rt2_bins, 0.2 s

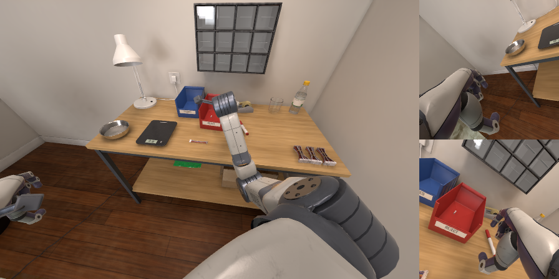R 527 -461 899, 26 -23 -94, 52 -78 34, 40, tips 15 9 115, 15 84 116, 6 44 74, -10 40 66, -21 39 59. L 515 190 908, 34 -2 -94, -94 6 -34, 39, tips 15 -10 115, 15 -84 117, 6 -43 74, -10 -40 66, -21 -39 60. Head -38 42. Camera 116 -51 1263, 59 -46 -67, -62 -79 0

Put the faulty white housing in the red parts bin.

1 128 128 128 128 128 128 149 128 128 128 128 128 128 128 128 128 128 128 128 128 128 128 128 128 128 128 128 128 152 128 128 128 128 128 128 128 128 128 128 128 128 128 128 128 128 128
